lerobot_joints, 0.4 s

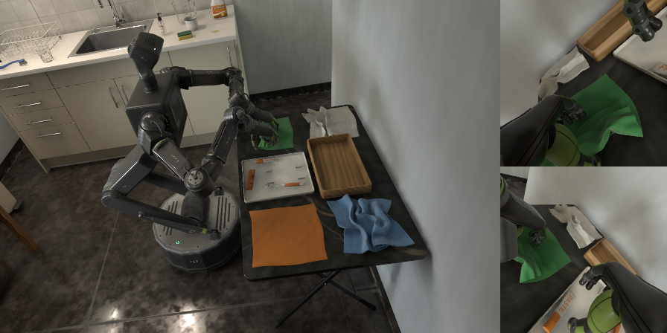R joints 66 50 -56 120 59 -84 42, 473 -165 99, 0 -1 -100, 94 34 0, 56, tips 15 11 125, 24 82 125, 6 82 125, -10 40 66, -21 39 59. L joints 73 22 -81 111 38 -94 82, 477 18 24, 2 0 -100, -100 -1 -2, 68, tips 15 -5 124, 21 -88 125, 4 -89 125, -12 -89 122, -28 -90 109. Torso joints 255. Base. Camera 547 -1335 1029, -10 74 -66, 99 0 -15
{"right_j1.pos": 66.5, "right_j2.pos": 50.0, "right_j3.pos": -55.6, "right_j4.pos": 120.5, "right_j5.pos": 58.8, "right_j6.pos": -84.0, "right_j7.pos": 41.6, "right_grip.pos": 58, "right_thumb_x.pos": 15.1, "right_thumb_y.pos": 11.4, "right_thumb_z.pos": 124.6, "right_index_x.pos": 23.5, "right_index_y.pos": 82.2, "right_index_z.pos": 125.4, "right_middle_x.pos": 6.3, "right_middle_y.pos": 82.1, "right_middle_z.pos": 124.9, "right_ring_x.pos": -9.5, "right_ring_y.pos": 40.1, "right_ring_z.pos": 65.7, "right_little_x.pos": -21.4, "right_little_y.pos": 39.3, "right_little_z.pos": 59.3, "left_j1.pos": 72.9, "left_j2.pos": 22.2, "left_j3.pos": -80.7, "left_j4.pos": 110.7, "left_j5.pos": 37.9, "left_j6.pos": -94.4, "left_j7.pos": 82.5, "left_grip.pos": 71, "left_thumb_x.pos": 14.8, "left_thumb_y.pos": -5.1, "left_thumb_z.pos": 124.3, "left_index_x.pos": 21.1, "left_index_y.pos": -88.2, "left_index_z.pos": 125.4, "left_middle_x.pos": 3.9, "left_middle_y.pos": -88.6, "left_middle_z.pos": 125.3, "left_ring_x.pos": -12.3, "left_ring_y.pos": -89.3, "left_ring_z.pos": 121.9, "left_little_x.pos": -27.8, "left_little_y.pos": -90.4, "left_little_z.pos": 108.8, "t1.pos": 254.5, "forward.pos": 0.0, "left.pos": 0.0, "turn_left.pos": 0.0}

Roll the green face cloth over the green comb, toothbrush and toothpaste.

{"right_j1.pos": 66.5, "right_j2.pos": 50.0, "right_j3.pos": -55.6, "right_j4.pos": 120.5, "right_j5.pos": 58.8, "right_j6.pos": -84.0, "right_j7.pos": 41.6, "right_grip.pos": 58, "right_thumb_x.pos": 15.1, "right_thumb_y.pos": 11.5, "right_thumb_z.pos": 125.0, "right_index_x.pos": 23.6, "right_index_y.pos": 82.4, "right_index_z.pos": 125.4, "right_middle_x.pos": 6.2, "right_middle_y.pos": 82.6, "right_middle_z.pos": 124.9, "right_ring_x.pos": -9.6, "right_ring_y.pos": 40.1, "right_ring_z.pos": 65.8, "right_little_x.pos": -21.3, "right_little_y.pos": 39.3, "right_little_z.pos": 59.3, "left_j1.pos": 72.2, "left_j2.pos": 22.3, "left_j3.pos": -81.1, "left_j4.pos": 110.6, "left_j5.pos": 37.1, "left_j6.pos": -93.9, "left_j7.pos": 82.6, "left_grip.pos": 71, "left_thumb_x.pos": 14.7, "left_thumb_y.pos": -5.0, "left_thumb_z.pos": 123.9, "left_index_x.pos": 21.1, "left_index_y.pos": -88.0, "left_index_z.pos": 125.4, "left_middle_x.pos": 3.9, "left_middle_y.pos": -88.6, "left_middle_z.pos": 125.3, "left_ring_x.pos": -12.3, "left_ring_y.pos": -89.9, "left_ring_z.pos": 121.9, "left_little_x.pos": -27.8, "left_little_y.pos": -90.2, "left_little_z.pos": 108.7, "t1.pos": 254.5, "forward.pos": 0.0, "left.pos": 0.1, "turn_left.pos": 0.0}
